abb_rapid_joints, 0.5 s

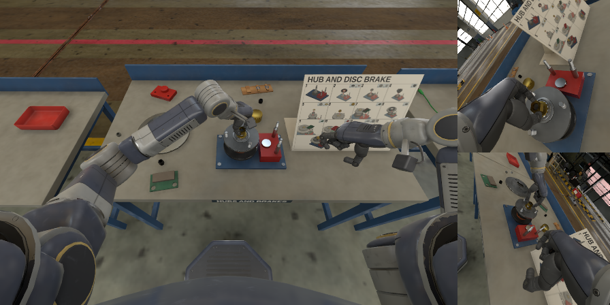R joints 89 54 -65 113 83 -91 -31, 381 -309 208, 0 0 -100, 70 71 1, 28, tips 17 17 107, 16 77 107, 6 43 74, -10 41 66, -21 40 59. L joints 15 57 -68 87 42 -71 20, 526 -47 149, 0 -1 -100, -76 64 -1, 11, tips 15 -29 124, 15 -65 125, 7 -45 62, -10 -42 56, -22 -41 51. Torso joints 627. Base. Head 0 57. Camera 103 -1 654, 54 0 -84, 0 -100 0
T_ROB_R: MoveAbsJ [89.3,54.2,-65.5,113.3,83.1,-91.4,-31.2], vmax, fine, tool0;
T_ROB_R: g_MoveTo 28.0;
T_ROB_R: Set_thumb [16.6,17.0,106.5];
T_ROB_R: Set_index [16.5,76.7,107.2];
T_ROB_R: Set_middle [6.0,43.4,73.9];
T_ROB_R: Set_ring [-9.5,40.5,66.1];
T_ROB_R: Set_little [-21.4,39.6,59.2];
T_ROB_L: MoveAbsJ [15.3,57.4,-67.7,86.7,42.2,-71.1,19.6], vmax, fine, tool0;
T_ROB_L: g_MoveTo 11.1;
T_ROB_L: Set_thumb [15.1,-28.8,123.7];
T_ROB_L: Set_index [15.0,-65.2,124.9];
T_ROB_L: Set_middle [6.6,-44.6,62.4];
T_ROB_L: Set_ring [-10.4,-42.3,56.2];
T_ROB_L: Set_little [-21.8,-41.2,51.3];
Set_torso [626.5];
Set_base [0.0,0.0,0.0];
Set_head [0.1,57.3];

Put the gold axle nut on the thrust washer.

T_ROB_R: MoveAbsJ [89.3,54.3,-65.5,113.2,83.1,-91.4,-31.2], vmax, fine, tool0;
T_ROB_R: g_MoveTo 28.4;
T_ROB_R: Set_thumb [16.5,16.7,106.4];
T_ROB_R: Set_middle [6.0,43.5,73.2];
T_ROB_R: Set_ring [-9.5,40.3,65.8];
T_ROB_R: Set_little [-21.2,39.5,58.4];
T_ROB_L: MoveAbsJ [15.6,56.7,-67.9,86.4,41.9,-70.5,19.1], vmax, fine, tool0;
T_ROB_L: g_MoveTo 15.1;
T_ROB_L: Set_thumb [15.0,-26.8,123.7];
T_ROB_L: Set_index [14.9,-67.7,125.1];
T_ROB_L: Set_ring [-10.6,-42.5,56.0];
T_ROB_L: Set_little [-21.1,-40.4,52.0];
